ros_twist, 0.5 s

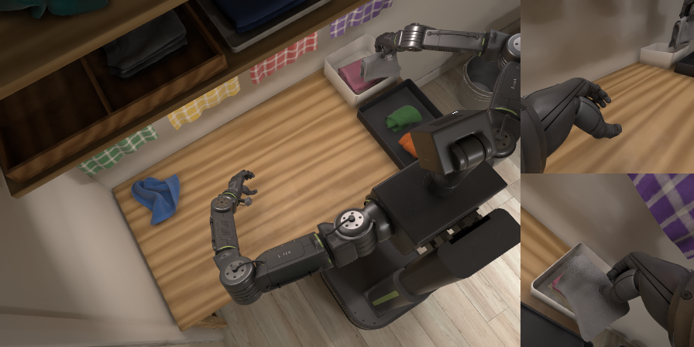R 572 -293 1040, 0 0 -100, 100 0 0, 5, tips 13 34 102, 14 52 105, 3 51 105, -11 48 103, -23 47 92. L 441 331 947, -10 -57 -81, -95 31 -10, 41, tips 13 -13 104, 18 -67 105, 3 -67 105, -11 -68 103, -24 -69 92. Base. Camera -59 452 2288, 36 -11 -93, -52 -85 -10

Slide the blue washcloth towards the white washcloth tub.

right_twist: {linear: {x: -0.042, y: -0.002, z: -0.003}, angular: {x: 0.00, y: 0.00, z: 0.00}}
right_gripper: {position: 0.000}
right_thumb: {thumb_x: 0.000, thumb_y: 0.000, thumb_z: 0.000}
right_index: {index_x: 0.000, index_y: 0.000, index_z: 0.000}
right_middle: {middle_x: 0.000, middle_y: 0.000, middle_z: 0.000}
right_ring: {ring_x: 0.000, ring_y: 0.000, ring_z: 0.000}
right_little: {little_x: 0.000, little_y: 0.000, little_z: 0.000}
left_twist: {linear: {x: 0.000, y: 0.000, z: 0.000}, angular: {x: 0.00, y: 0.00, z: 0.00}}
left_gripper: {position: 0.042}
left_thumb: {thumb_x: 0.000, thumb_y: 0.000, thumb_z: 0.000}
left_index: {index_x: 0.000, index_y: 0.000, index_z: 0.000}
left_middle: {middle_x: 0.000, middle_y: 0.000, middle_z: 0.000}
left_ring: {ring_x: 0.000, ring_y: 0.000, ring_z: 0.000}
left_little: {little_x: 0.000, little_y: 0.000, little_z: 0.000}
cmd_vel: {linear: {x: 0.000, y: 0.000}, angular: {z: 0.000}}
